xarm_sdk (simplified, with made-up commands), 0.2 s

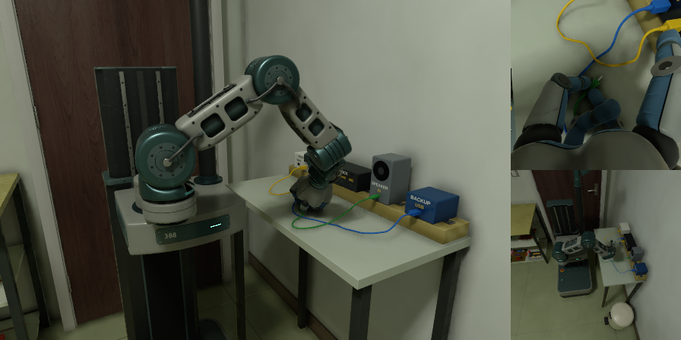R 73 442 9, -64 24 -73, 71 55 -44, 2, tips 0 -25 159, 118 0 143, 0 -5 147, 24 0 98. Base. Camera 893 -165 421, -85 44 -28, 46 89 -1
arm.set_servo_cartesian([72.7, 441.7, 8.7, -148.8, -31.7, 110.4])
arm.set_gripper_position(8)
arm.move_thumb(0.0, -25.4, 159.3)
arm.move_index(117.7, 0.0, 142.8)
arm.move_middle(0.0, -4.8, 147.0)
arm.move_ring(24.1, 0.0, 98.0)
base.move(0.0, 0.0, 0.0)

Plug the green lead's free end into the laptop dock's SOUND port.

arm.set_servo_cartesian([86.5, 443.0, 21.4, -148.8, -31.7, 101.8])
arm.set_gripper_position(0)
arm.move_thumb(0.0, -10.7, 153.3)
arm.move_index(117.9, 0.0, 142.9)
arm.move_middle(0.0, -17.4, 136.5)
arm.move_ring(24.2, 0.0, 97.8)
